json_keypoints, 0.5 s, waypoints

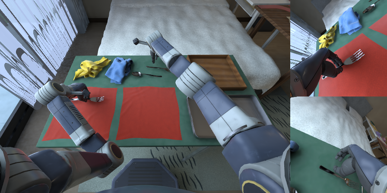R 733 -59 845, 0 -1 -100, 97 -24 1, 22, tips 15 28 124, 24 65 126, 6 65 125, -10 40 66, -21 39 60. L 447 313 826, 0 0 -100, -100 -1 0, 1, tips 15 -37 124, 23 -53 125, 6 -54 125, -10 -43 56, -22 -42 51. Base. Head 0 57. Camera 74 1 1402, 56 0 -83, 0 -100 0
{"right": {"points": [732.2, -58.2, 964.8, 712.4, -53.7, 844.7, 753.0, -64.0, 845.0], "thumb": [15.1, 28.3, 124.2], "index": [23.6, 65.1, 125.8], "middle": [6.2, 65.2, 125.3], "ring": [-10.0, 40.1, 66.2], "little": [-21.1, 39.0, 59.8]}, "left": {"points": [447.1, 312.5, 946.4, 436.4, 312.9, 826.4, 457.6, 313.0, 826.4], "thumb": [14.5, -37.0, 124.1], "index": [23.5, -52.7, 125.3], "middle": [6.3, -53.9, 125.0], "ring": [-10.1, -43.3, 55.6], "little": [-21.9, -41.6, 50.7]}, "base": [0.0, 0.0, 0.000], "head": [-0.001, 0.999]}

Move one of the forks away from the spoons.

{"right": {"points": [721.2, -74.1, 964.7, 697.5, -70.2, 845.3, 738.3, -80.3, 844.3], "thumb": [15.2, 28.2, 124.2], "index": [23.6, 65.0, 125.8], "middle": [6.0, 65.6, 125.5], "ring": [-10.1, 40.0, 66.7], "little": [-21.3, 38.3, 59.8]}, "left": {"points": [446.7, 313.3, 943.1, 436.8, 312.9, 823.1, 456.8, 313.1, 823.1], "thumb": [16.0, -50.5, 119.3], "index": [22.1, -46.0, 123.0], "middle": [5.7, -47.1, 121.9], "ring": [-10.2, -43.6, 55.5], "little": [-21.5, -41.7, 50.7]}, "base": [-0.2, 0.0, 0.000]}
